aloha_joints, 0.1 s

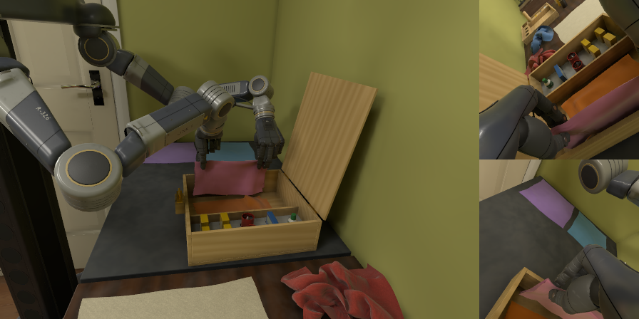R joints 13 57 -63 79 80 -83 -52, 432 58 133, 0 -1 -100, -29 96 0, 0, tips 15 38 125, 16 52 126, 6 45 63, -10 43 56, -22 41 51. L joints 19 58 -43 56 67 -81 -56, 605 101 124, 0 0 -100, -30 96 0, 0, tips 15 -34 124, 24 -48 125, 6 -48 125, -10 -43 56, -22 -41 51. Torso joints 563. Base. Camera 579 -656 469, -5 91 -40, 100 8 5
[0.338, 1.007, -0.745, 0.985, 1.163, -1.422, -0.970, 0.00, 0.015, -0.034, 0.124, 0.024, -0.048, 0.125, 0.006, -0.048, 0.125, -0.010, -0.043, 0.056, -0.022, -0.041, 0.051, 0.226, 0.988, -1.106, 1.381, 1.398, -1.449, -0.913, 0.00, 0.015, 0.038, 0.125, 0.016, 0.052, 0.126, 0.006, 0.045, 0.063, -0.010, 0.043, 0.056, -0.022, 0.041, 0.051, 0.563, 0.000, 0.000, 0.000]

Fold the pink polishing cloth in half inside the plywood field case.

[0.343, 0.998, -0.746, 0.982, 1.160, -1.417, -0.982, 0.00, 0.016, -0.047, 0.119, 0.022, -0.042, 0.122, 0.005, -0.043, 0.122, -0.010, -0.043, 0.055, -0.021, -0.041, 0.051, 0.222, 0.978, -1.111, 1.380, 1.388, -1.437, -0.916, 0.00, 0.017, 0.058, 0.117, 0.020, 0.032, 0.117, 0.006, 0.045, 0.063, -0.010, 0.044, 0.056, -0.021, 0.041, 0.051, 0.563, 0.000, 0.000, 0.000]
